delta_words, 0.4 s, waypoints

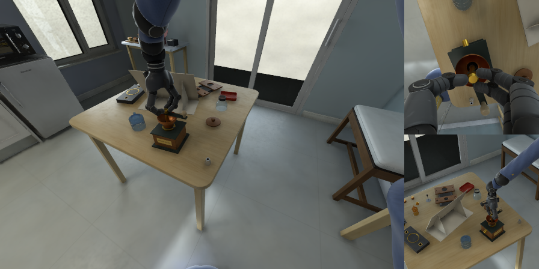R -159 371 555, 0 100 0, 66 0 76, 12, tips 0 -18 158, 15 18 162, -15 16 160. Base. Camera 554, 0 67 74, 100 0 0

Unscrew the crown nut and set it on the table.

R right 2 down 1 ccw 31 open 19t500490501i500509498m500511500 B500500500
